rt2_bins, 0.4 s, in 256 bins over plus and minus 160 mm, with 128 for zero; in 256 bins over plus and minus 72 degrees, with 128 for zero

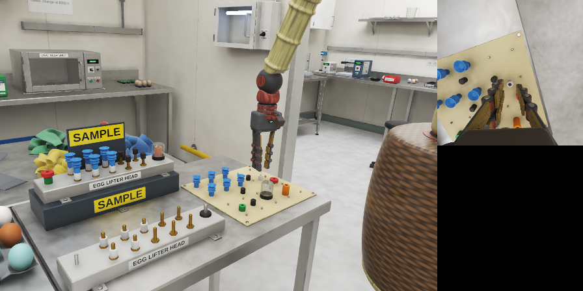R 596 13 918, -1 0 -100, -20 -98 0, 27. Base. Camera -159 793 1319, 75 -59 -31, -60 -80 5

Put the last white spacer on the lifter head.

0 128 128 118 128 128 128 203 128 128 128
